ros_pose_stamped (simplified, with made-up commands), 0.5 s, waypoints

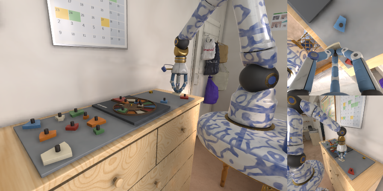R 399 -57 86, 0 0 -100, 40 -92 0, 7, tips 0 -11 146, 10 6 146, -10 6 146. Base. Camera 26 662 266, 63 -73 -27, -75 -66 2
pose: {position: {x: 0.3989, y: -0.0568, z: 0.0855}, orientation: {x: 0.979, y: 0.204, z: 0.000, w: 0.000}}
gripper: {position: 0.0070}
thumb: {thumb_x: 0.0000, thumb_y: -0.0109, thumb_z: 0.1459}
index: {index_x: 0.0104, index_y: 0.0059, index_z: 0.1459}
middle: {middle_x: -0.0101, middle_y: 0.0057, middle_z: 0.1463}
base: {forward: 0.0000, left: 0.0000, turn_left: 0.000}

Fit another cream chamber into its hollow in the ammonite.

pose: {position: {x: 0.4097, y: 0.0758, z: 0.0903}, orientation: {x: 0.866, y: 0.501, z: 0.001, w: 0.000}}
gripper: {position: 0.0000}
thumb: {thumb_x: 0.0000, thumb_y: -0.0038, thumb_z: 0.1424}
index: {index_x: 0.0008, index_y: 0.0006, index_z: 0.1405}
middle: {middle_x: 0.0006, middle_y: -0.0002, middle_z: 0.1405}
base: {forward: -0.0001, left: 0.0001, turn_left: 0.000}
